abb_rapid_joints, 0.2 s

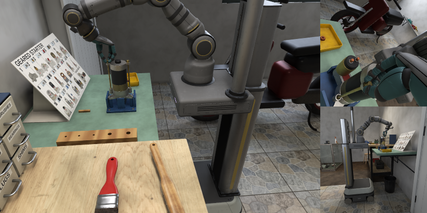R joints 1 36 12 72 -16 109 165, 453 1 1044, 0 0 -100, -90 -43 0, 3, tips 12 31 104, 20 47 105, 5 46 104. Torso joints 578. Base. Camera 322 919 1379, -8 -84 -53, -100 10 0
MoveAbsJ [1.0,35.9,11.9,71.9,-16.5,108.7,164.9], vmax, fine, tool0;
g_MoveTo 3.2;
Set_thumb [12.0,30.7,104.2];
Set_index [20.1,47.1,105.3];
Set_middle [4.9,45.9,104.5];
Set_torso [577.7];
Set_base [0.0,0.0,0.0];

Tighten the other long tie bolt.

MoveAbsJ [1.0,36.2,11.7,71.6,-16.0,108.9,165.4], vmax, fine, tool0;
g_MoveTo 5.4;
Set_thumb [12.2,30.4,104.0];
Set_index [20.1,49.5,105.2];
Set_middle [4.9,48.4,104.4];
Set_base [0.0,-0.1,0.0];
